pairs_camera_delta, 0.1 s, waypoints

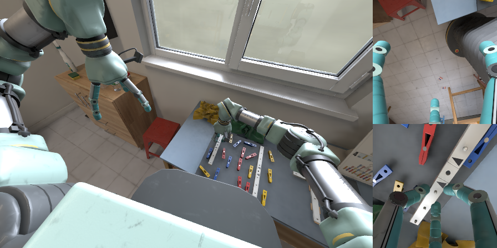R 198 88 740, 6 67 74, -88 -31 35, 27, tips 0 -18 150, 20 13 147, -19 13 147. L -199 -67 396, 0 65 76, 96 21 -18, 142, tips 0 82 147, 71 -41 147, -71 -41 147. Base. Camera 678, 0 -64 -76

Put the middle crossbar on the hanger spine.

R: position x=+63 y=+28 z=-44 rotation rx=+0.1 ry=-10.0 rz=-12.0 grip=-14 thumb thumb_x=+0 thumb_y=+13 thumb_z=-5 index index_x=-2 index_y=-8 index_z=-1 middle middle_x=+3 middle_y=-9 middle_z=-2 | L: position x=+0 y=+0 z=+0 rotation rx=+0.1 ry=+0.0 rz=+0.0 | base forward=+0 left=+0 turn_left=+0.0
